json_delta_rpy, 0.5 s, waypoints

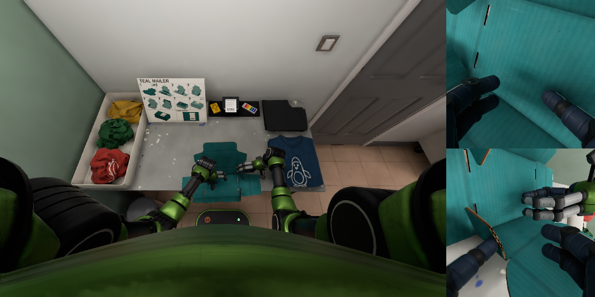R 389 -106 92, -12 83 -54, -5 54 84, 46, tips 0 -33 146, 12 30 146, -12 30 146. L 348 18 35, 3 -52 -85, -29 81 -51, 45, tips 0 32 146, 12 -30 147, -12 -30 147. Base. Head 0 65. Camera 92 -2 1022, 43 0 -90, 0 -100 0

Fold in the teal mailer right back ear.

{"right": {"position": {"x": 5.7, "y": 63.1, "z": -10.8}, "rotation": {"roll": -0.7, "pitch": 3.1, "yaw": 0.5}, "grip": 0.35, "thumb": {"thumb_x": 0.0, "thumb_y": 2.7, "thumb_z": 0.1}, "index": {"index_x": 0.0, "index_y": 0.3, "index_z": 0.1}, "middle": {"middle_x": 0.0, "middle_y": 0.3, "middle_z": 0.1}}, "left": {"position": {"x": -4.5, "y": 2.1, "z": -7.8}, "rotation": {"roll": -0.3, "pitch": 0.5, "yaw": -0.1}, "grip": 0.52, "thumb": {"thumb_x": 0.0, "thumb_y": 20.3, "thumb_z": 1.6}, "index": {"index_x": 0.0, "index_y": -0.4, "index_z": 0.2}, "middle": {"middle_x": 0.0, "middle_y": -0.4, "middle_z": 0.2}}, "base": {"forward": -0.2, "left": -0.8, "turn_left": 0.0}, "head": {"pan": 0.0, "tilt": -0.1}}
